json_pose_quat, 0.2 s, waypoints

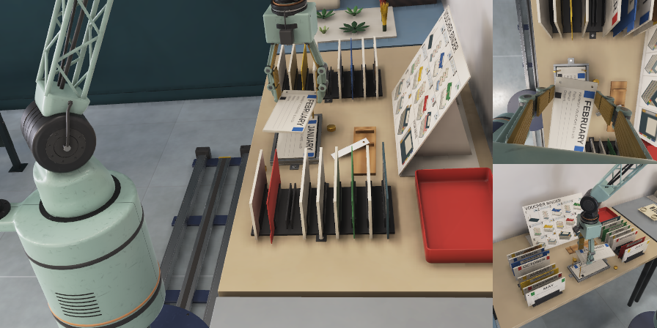R 399 -505 129, 0 0 -100, -16 -99 0, 104. Camera -1106 -678 942, 81 19 -56, 13 -98 -13
{"arm": {"position": [0.399, -0.505, 0.129], "rotation": [0.002, 0.997, -0.079, 0.000], "gripper": 0.104}}

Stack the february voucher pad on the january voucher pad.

{"arm": {"position": [0.402, -0.496, 0.129], "rotation": [-0.003, 1.000, -0.017, -0.001], "gripper": 0.092}}
